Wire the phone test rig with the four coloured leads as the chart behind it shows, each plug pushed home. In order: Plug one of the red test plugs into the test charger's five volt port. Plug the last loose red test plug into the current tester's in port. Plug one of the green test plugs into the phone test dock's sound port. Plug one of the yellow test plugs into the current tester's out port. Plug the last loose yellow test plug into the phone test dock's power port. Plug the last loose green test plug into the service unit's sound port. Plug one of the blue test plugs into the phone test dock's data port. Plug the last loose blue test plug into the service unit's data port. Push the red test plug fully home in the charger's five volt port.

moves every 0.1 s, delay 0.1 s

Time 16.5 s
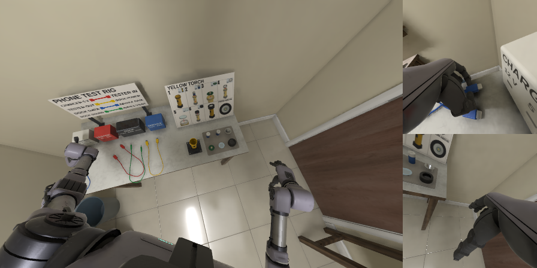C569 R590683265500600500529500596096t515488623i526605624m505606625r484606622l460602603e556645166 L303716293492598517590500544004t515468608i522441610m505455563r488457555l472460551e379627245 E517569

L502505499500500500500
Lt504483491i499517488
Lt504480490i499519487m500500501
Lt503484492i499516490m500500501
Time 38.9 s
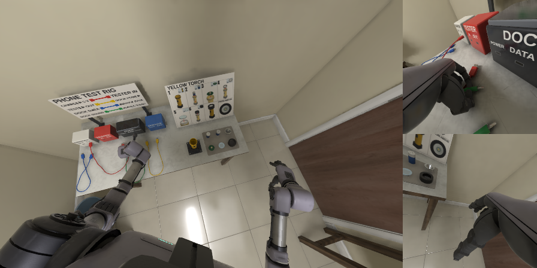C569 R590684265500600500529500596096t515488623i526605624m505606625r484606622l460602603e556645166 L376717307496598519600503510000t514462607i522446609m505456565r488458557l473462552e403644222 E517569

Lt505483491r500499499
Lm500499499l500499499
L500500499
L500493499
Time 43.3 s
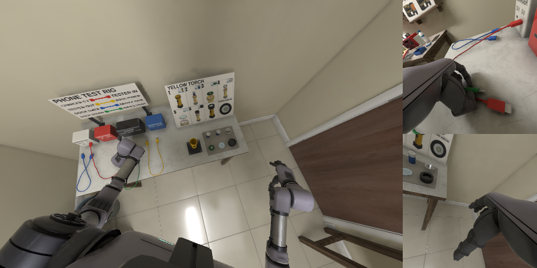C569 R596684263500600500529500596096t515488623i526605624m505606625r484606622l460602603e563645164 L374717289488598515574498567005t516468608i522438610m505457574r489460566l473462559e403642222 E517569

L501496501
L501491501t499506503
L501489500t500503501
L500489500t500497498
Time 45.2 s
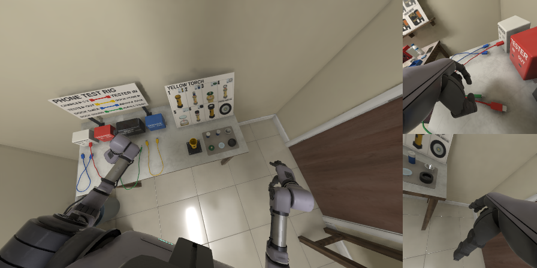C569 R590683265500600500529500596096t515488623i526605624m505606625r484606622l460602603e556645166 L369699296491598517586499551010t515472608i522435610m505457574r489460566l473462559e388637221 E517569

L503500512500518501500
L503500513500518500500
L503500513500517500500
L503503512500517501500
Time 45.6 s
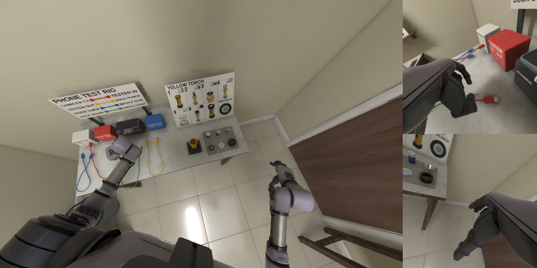C569 R590683265500600500529500596096t515488623i526605624m505606625r484606622l460602603e556645166 L371700302495598518597500524011t515472608i522435610m505457574r489460566l473462559e388637219 E517569

L502515510500514501500
L502526509501511500500
L501529506501506500500
L500525503
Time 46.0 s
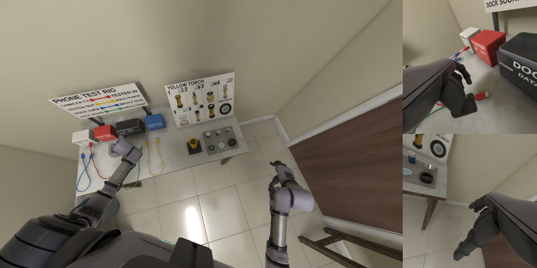C569 R590683265500600500529500596096t515488623i526605624m505606625r484606622l460602603e556645166 L372705306498598519600501506011t515472608i522435610m505457574r489460566l473462559e391639219 E517569

L500515501
hold
hold
hold
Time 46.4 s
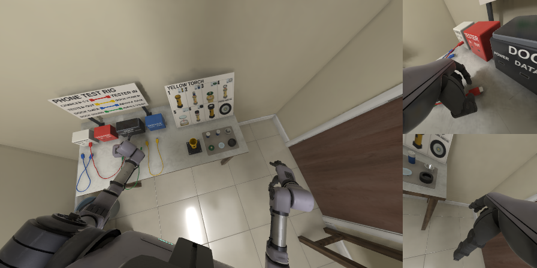C569 R589683265500600500529500596096t515488623i526605624m505606625r484606622l460602603e556645166 L372712307498598519600501504011t515472608i522435610m505457574r489460566l473462559e395641220 E517569

hold
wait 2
L499506498
L498512497500498500500
L499514498
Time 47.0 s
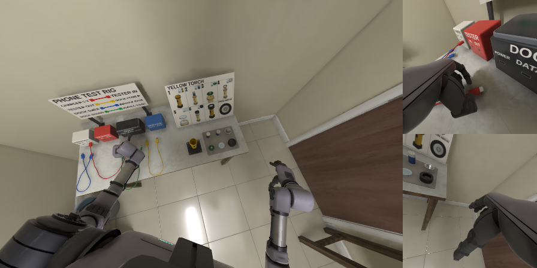C569 R590683265500600500529500596096t515488623i526605624m505606625r484606622l460602603e556645166 L371714306498598519600501505011t515472608i522435610m505457574r489460566l473462559e395641220 E517569

L500511500
L501506500
hold
L500501499t500497501i500502500
Lt500494501i500505500
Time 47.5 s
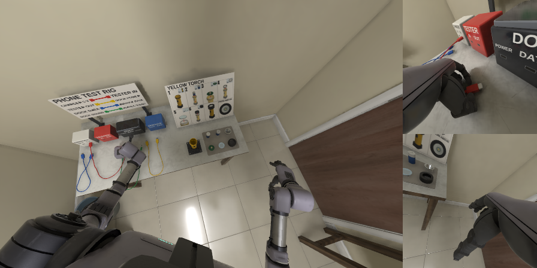C569 R590684265500600500529500596096t515488623i526605624m505606625r484606622l460602603e556645166 L371717306498598519600501506010t516471608i522435610m505457574r489460566l473462559e398642221 E517569

hold
Lt500497501i500505500
Lt501499499i500504498
Lt501490495i499512493m500500497r500500498l500500498
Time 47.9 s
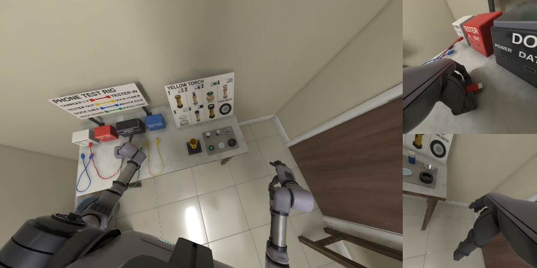C569 R590684265500600500529500596096t515488623i526605624m505606625r484606622l460602603e556645166 L372717306498598520600501506005t516467608i522439610m505457574r489460566l473462559e398642221 E517569

Lt503481489i499518487r500500497
Lt503479489i499519487m500500497l500500497
Lt503478488i498521486m500500497r500500497
Lm500500497r500500497l500500498
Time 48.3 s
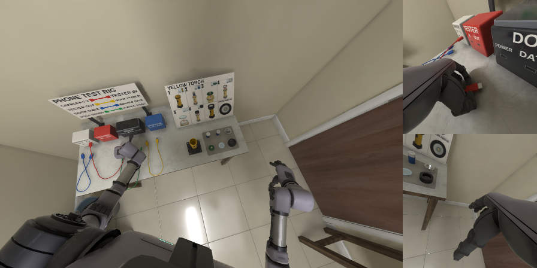C569 R590683265500600500529500596096t515488623i526605624m505606625r484606622l460602603e556645166 L371717306498598519600501506003t515467607i522441609m505457571r489460563l473462557e398642221 E517569

Lm500500497l500500498
Lm500500497r500500497l500500498
hold
Lm500500497r500499497l500499498
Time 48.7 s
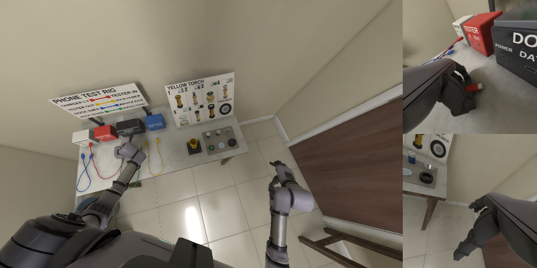C569 R590683265500600500529500596096t515488623i526605624m505606625r484606622l460602603e556645166 L371717306498598519600501506003t515466607i522441609m505456567r489460560l473462554e398642221 E517569

hold
Lm500500497r500499498l500499498
hold
hold
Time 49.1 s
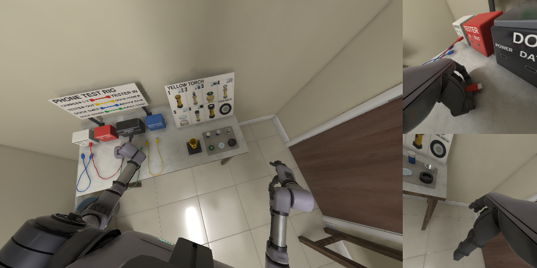C569 R590683265500600500529500596096t515488623i526605624m505606625r484606622l460602603e556645166 L371717306498598519600501506002t514466607i522441609m505456564r488459557l473461552e398642221 E517569

L500491500t505481490m500499499r500499499l500499499
L499480500t506483493i498519487
L497468500t506487495i499516490m500499499r500499499l500499499
L493463499500498500500r500499499
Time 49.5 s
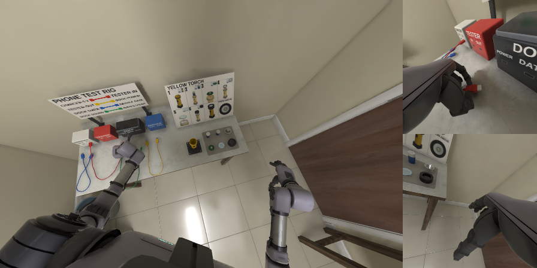C569 R590683265500600500529500596096t515488623i526605624m505606625r484606622l460602603e556645166 L371712306498598519600501506001t513465606i522441610m505455563r488458556l472460551e395641220 E517569

L479470497500492499500t505490496i499514491
L464481494500486499500t505487495i499516490
L454491493500483499500t505487495i499515490
L452498492499483499500t505489496i499513492
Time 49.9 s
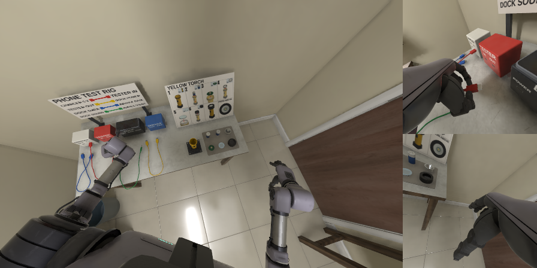C569 R589683265500600500529500596096t515488623i526605624m505606625r484606622l460602603e556645166 L358701303495598519597500523002t514465607i522441610m505455562r488457555l472460551e379631221 E517569

L454505492499483500500i499514491
L459511493500484500500t505486494i499516489
L475517496500490500500t504483492i499518488
L490520498500496500500t504481491i498519486
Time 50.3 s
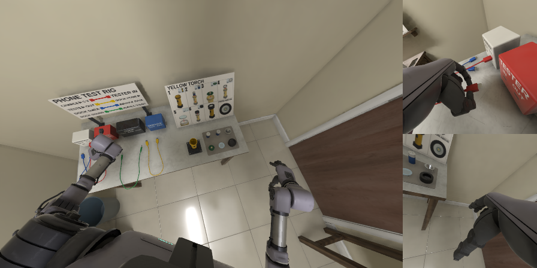C569 R589684265500600500529500596096t515488623i526605624m505606625r484606622l460602603e556645166 L341705301492598518590499543003t515466607i522441610m505455562r488457555l472460551e376628227 E517569

L499515499t505479489i499521484r500500501
hold
Lt505482491i499520486
Lt504486494i499516489r500500499l500499499
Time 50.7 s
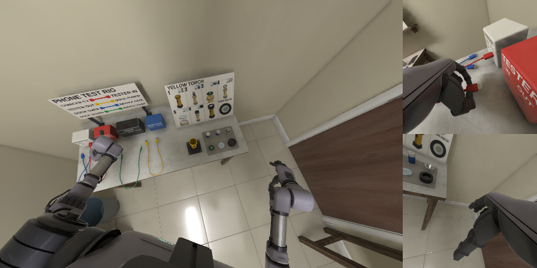C569 R589683265500600500529500596096t515488623i526605624m505606625r484606622l460602603e556645166 L341709301492598518590499544002t515465607i522441610m505455562r488457556l472460551e378630228 E517569

Lt504491497i499512492m500499499
Lt504492498i499511493
hold
Lm500500501l500500501
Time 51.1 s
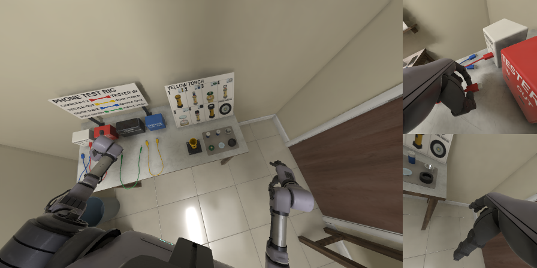C569 R590683265500600500529500596096t515488623i526605624m505606625r484606622l460602603e556645166 L341709301492598518590499544004t516467608i522441610m505454561r488457555l472459550e378630228 E517569

hold
hold
L499499508498500500500
L497499516496499500500
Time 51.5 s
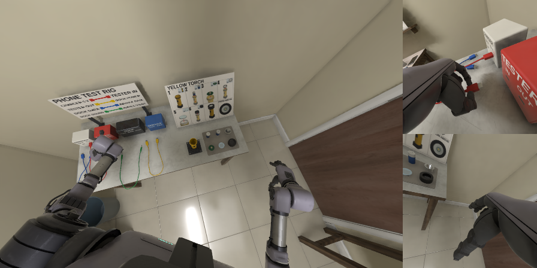C569 R590683265500600500529500596096t515488623i526605624m505606625r484606622l460602603e556645166 L341709301492598517590500544004t516467608i522441610m505454562r488457555l472459551e378630228 E517569

L495498523495499500500t502489495r500500501l500501500
L495499522496499501500t502490496
L496500517497499501500t502489495
L498500511t503487494i499513491
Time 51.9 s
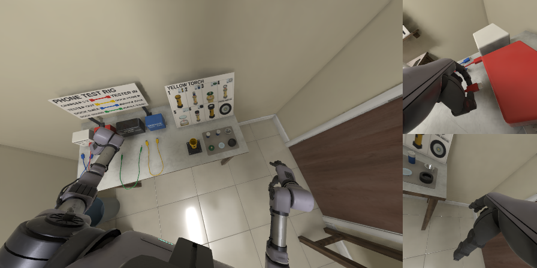C569 R590683265500600500529500596096t515488623i526605624m505606625r484606622l460602603e556645166 L339708309492599511589503545004t516467608i522441610m505454562r488457556l472460551e384632239 E517569

L499499506t502490496i499510494
hold
hold
hold
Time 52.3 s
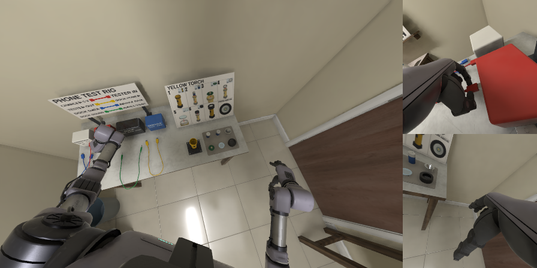C569 R590683265500600500529500596096t515488623i526605624m505606625r484606622l460602603e556645166 L338708312491599510589503545004t516467608i522441609m505454562r488457556l472460551e386633243 E517569

hold
L499501503
L498501505
L498500506
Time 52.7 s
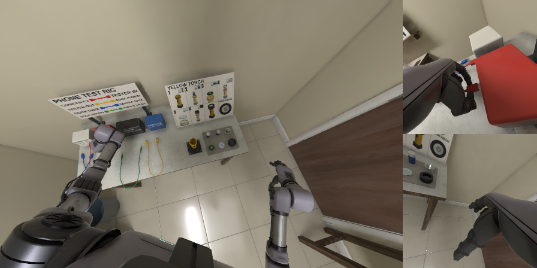C569 R590683265500600500529500596096t515488623i526605624m505606625r484606622l460602603e556645166 L338708312491599510589503545004t516467608i522441609m505454562r488457556l472460551e386633244 E517569

L499500505
L499500505
L499500504
hold
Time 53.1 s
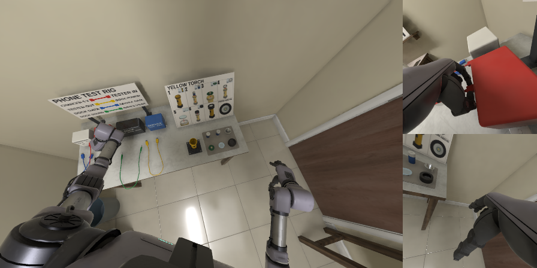C569 R590683265500600500529500596096t515488623i526605624m505606625r484606622l460602603e556645166 L337708314491599510589503545004t515467608i522441609m505454562r488457556l472460551e388633247 E517569

L500499503t503488494i499512492
Lt504486493i499514491
Lt504483492i499516489
Lt504482491i499518488
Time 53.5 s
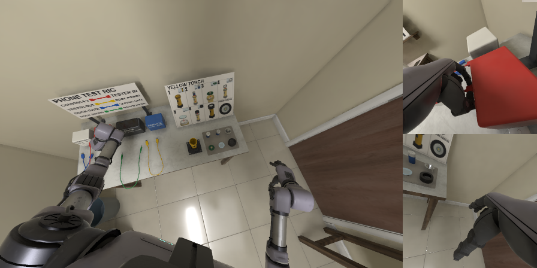C568 R597687267500600500530500595096t515488623i526605624m505606625r484606622l460602603e563648168 L345712317491599510589503545004t515466608i522441609m505454562r488457556l472460551e396637250 E517569

Lt505479489i499521485
L500499505500499500500
L501498508
L501497511501499500500
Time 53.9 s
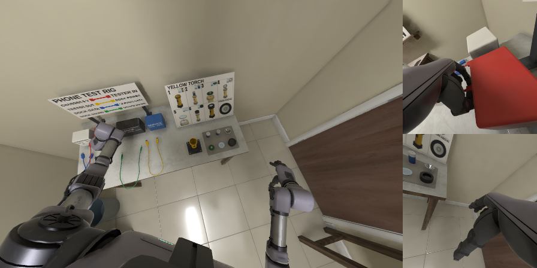C569 R595688271500600500528500596096t515488623i526605624m505606625r484606622l460602603e564649171 L342713317491599509588503548003t515465607i522441610m505454562r488457556l472460551e395637251 E517569

L500496513501498500500
L501496515501498500500
L502496517501498500500
L502496516t506481489
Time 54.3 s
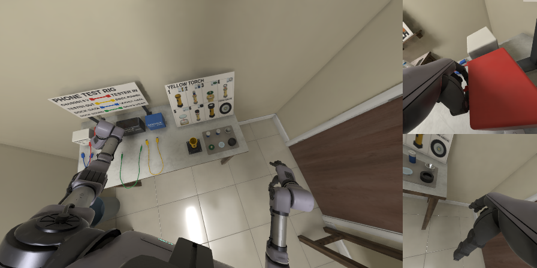C569 R595688270500600500528500596096t515488623i526605624m505606625r484606622l460602603e564649172 L342712318490599509586504551002t512464607i522440610m505454562r488457556l472460551e397637255 E517569

hold
L501496512501502500500
L500496511
hold
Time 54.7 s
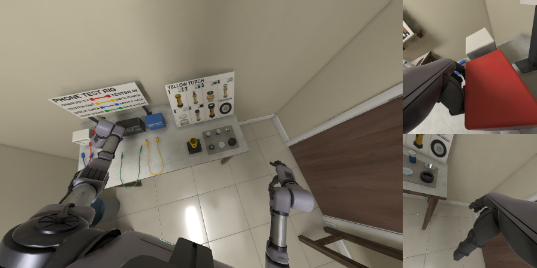C569 R595688270500600500528500596096t515488623i526605624m505606625r484606622l460602603e564649172 L342712319490599509586504551000t510463606i522440610m505454562r488457556l472460551e398637257 E517569

L501496511502502499500
hold
L502497511
L502497511501501500500
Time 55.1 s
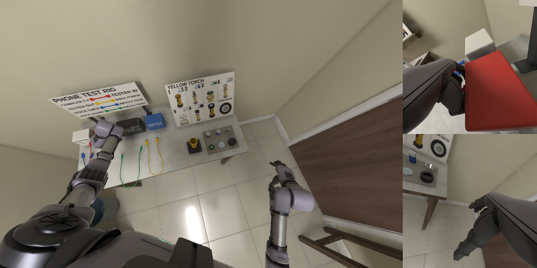C569 R595688270500600500528500596096t515488623i526605624m505606625r484606622l460602603e564649172 L342712319491599509586503550000t510462606i522440610m505454562r488457556l472460551e397636257 E517569

hold
hold
L505498505
L508500500501500500500
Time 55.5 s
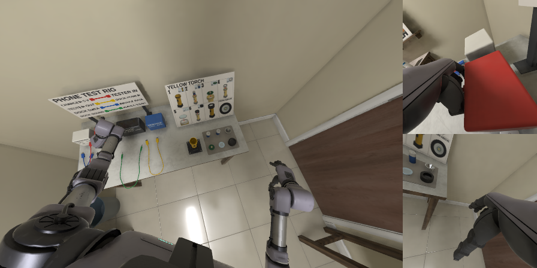C569 R595688270500600500528500596096t515488623i526605624m505606625r484606622l460602603e564649172 L342712320491599509586503550000t510462606i522440610m505454562r488457556l472460551e397636257 E517569

L508500499
L506500501
L505500504500500499500
L505499506500499499500
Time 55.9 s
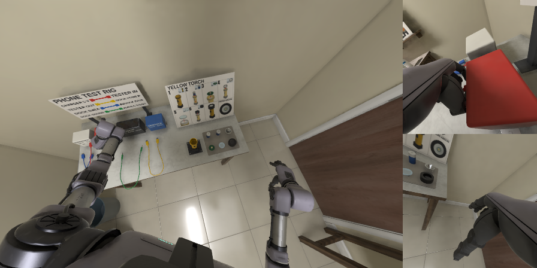C569 R596684263500600500529500596096t515488623i526605624m505606625r484606622l460602603e563645164 L343709313490599510587503550001t512463607i522439610m505454562r488457556l472460551e397633249 E517569

L505499509
L506498511501498500500
L506498511
hold
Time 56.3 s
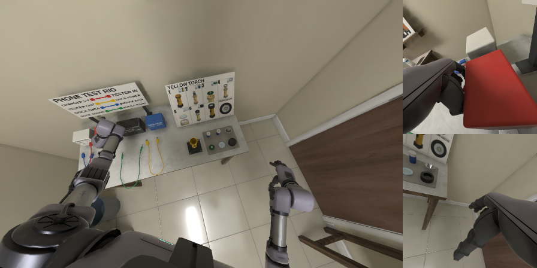C569 R595688270500600500528500596096t515488623i526605624m505606625r484606622l460602603e564649172 L343712320490599509584504554000t511462606i522439610m505454562r488457556l472460551e398637258 E517569

L504498510501502500500
L503498510501503500500
hold
hold
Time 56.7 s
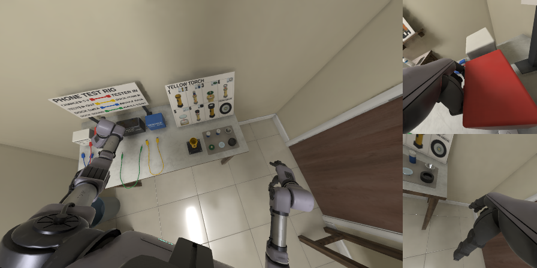C569 R595688270500600500528500596096t515488623i526605624m505606625r484606622l460602603e564649172 L342712320490599509585504553000t511462606i522439610m505454562r488457556l472460551e398637258 E517569

L503498507501502499500
L503499502501503499500
L502499500501505500500
L502499498500506500500
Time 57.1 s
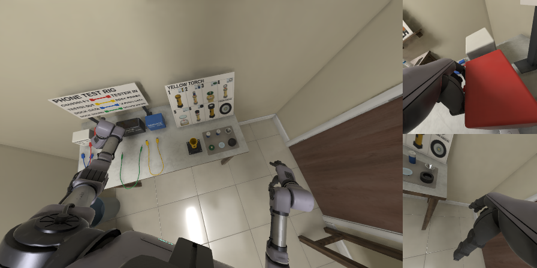C569 R595688271500600500528500596096t515488623i526605624m505606625r484606622l460602603e564649171 L342712319490599510587503550001t512463606i522440610m505454562r488457556l472460551e397637255 E517569

hold
hold
hold
Lt503491495i499513493
L501500501t499500500i500501500
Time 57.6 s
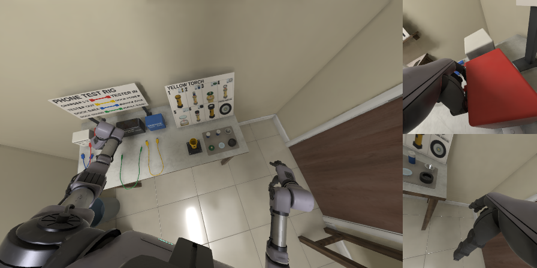C569 R596684263500600500529500596096t515488623i526605624m505606625r484606622l460602603e563645164 L343709313491599510589503546001t513463607i522440610m505454562r488457556l472460551e396634247 E517569

Lt500501500i500499500
hold
Lt501500499i500500499
Lt501501499i500500499
Lt500505500i500497499
L501498499t501507501m500501505r500502504l500501504
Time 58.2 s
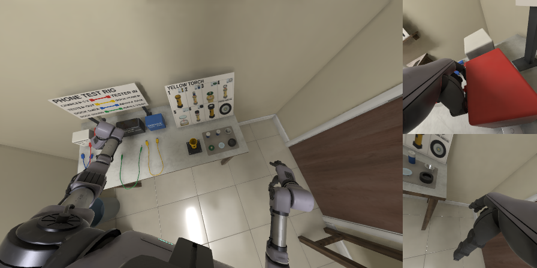C569 R590684265500600500529500596096t515488623i526605624m505606625r484606622l460602603e556645166 L337708317491599510589503545005t513465607i522437610m505454562r488457556l472460551e390633250 E517569

L501491495t502505502m500502507r500501505l501503505
L502485490m500501506r500501505l501502506
L504485479i500501500m500500506r500501506l500501505
L507488471m500500505
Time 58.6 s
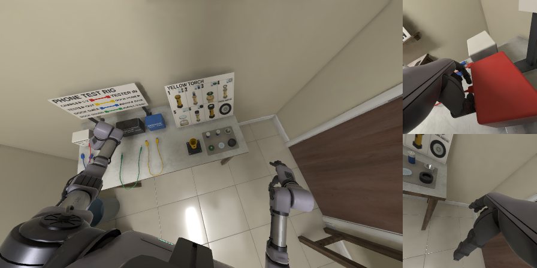C569 R589684265500600500529500596096t515488623i526605624m505606625r484606622l460602603e556645166 L338704314491599511589503545011t515472608i523434610m505456569r488458561l473463556e383632242 E517569

L507492471r500501504l500500502
L505495479
L503498489m500500501
hold
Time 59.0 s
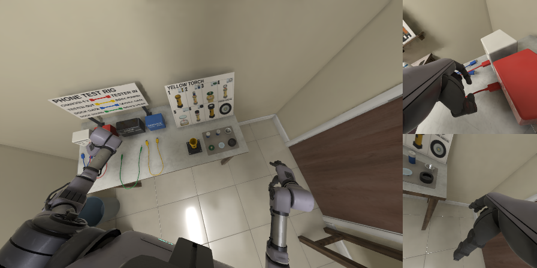C569 R596684263500600500529500596096t515488623i526605624m505606625r484606622l460602603e563645164 L347701300491599511589503546011t515472608i523435610m505456574r489460566l473462559e384629229 E517569

hold
L500500500
hold
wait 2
L497503509502500500500t501501500
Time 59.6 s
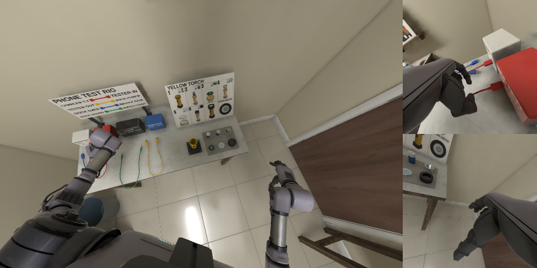C569 R590683265500600500529500596096t515488623i526605624m505606625r484606622l460602603e556645166 L341701303491599510589503545011t515471608i523435610m505456574r489460566l473462559e376628232 E517569

L494506519504500499500
L493507525504500499500
L492508524504500500500
L494510518503500500500
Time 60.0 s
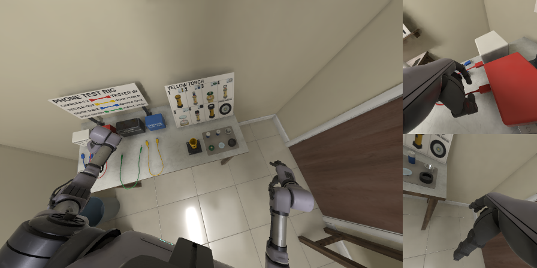C569 R590683265500600500529500596096t515488623i526605624m505606625r484606622l460602603e556645166 L338703311492599515589500546012t516472608i523435610m505456574r489460566l473462559e380630237 E517569

L497511510502500500500
L498511505
L499510503
hold
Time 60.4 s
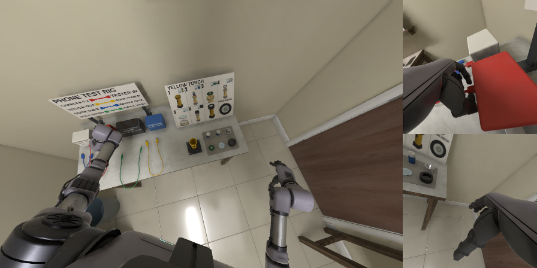C569 R590683265500600500529500596096t515488623i526605624m505606625r484606622l460602603e556645166 L337708315493598517589499546012t516472608i523435610m505456574r489460566l473462559e385632244 E517569

hold
hold
L500500500
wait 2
Lt500498500i500502500
Lt500495500i500505500
hold
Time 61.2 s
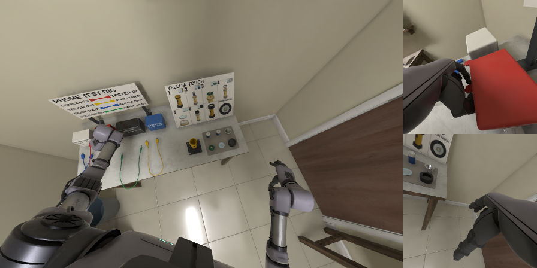C569 R590683265500600500529500596096t515488623i526605624m505606625r484606622l460602603e556645166 L337709316492598517589499546011t516472608i522435610m505456574r489460566l473462559e386633245 E517569

Li500505500
Lt500502500i500501500
Lt501494496i500508495m500500499r500500499l500500499
Lt502485492i499515490m500500497r500500497l500500498
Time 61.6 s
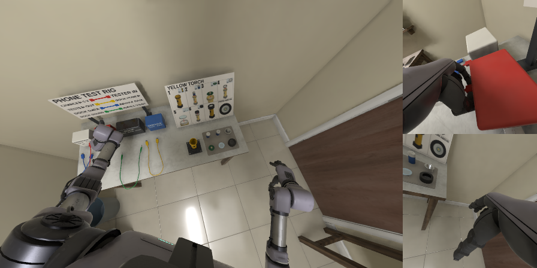C569 R590683265500600500529500596096t515488623i526605624m505606625r484606622l460602603e556645166 L337709316492598517589499546006t516469609i522440610m505456574r489460566l473462559e386633245 E517569

L500500500t503478488i499520485l500500497
Lt503480490i499519488m500500497r500500497
Lt503479489i498520487m500500497r500500497l500500498
Lt504480490m500500497l500500498
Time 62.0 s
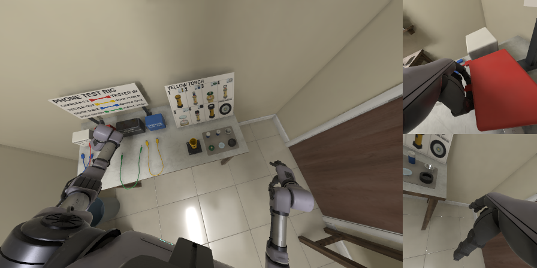C569 R590683265500600500529500596096t515488623i526605624m505606625r484606622l460602603e556645166 L337709316492598517589499546002t515466607i522442608m505456571r489460562l473462556e386633245 E517569

Lm500500497r500500497l500500498
Lm500500497r500499497l500499498
hold
Lm500500497r500499498l500499498
